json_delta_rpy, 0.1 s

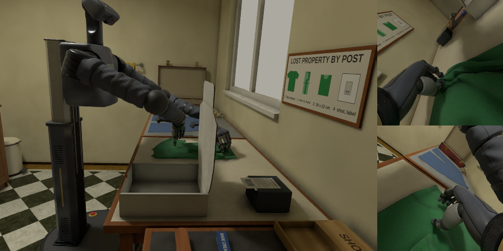R 428 150 33, -1 24 -97, -3 97 24, 52, tips 15 14 125, 21 80 125, 4 80 125, -12 81 122, -27 83 109. L 682 16 35, 33 -26 -91, -33 87 -37, 0, tips 18 -48 121, 25 -60 126, 3 -50 123, -13 -49 122, -28 -52 109. Base. Camera 495 -1186 442, 0 97 -23, 100 1 5

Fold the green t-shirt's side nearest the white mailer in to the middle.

{"left": {"position": {"x": -0.3, "y": 1.1, "z": -0.5}}}
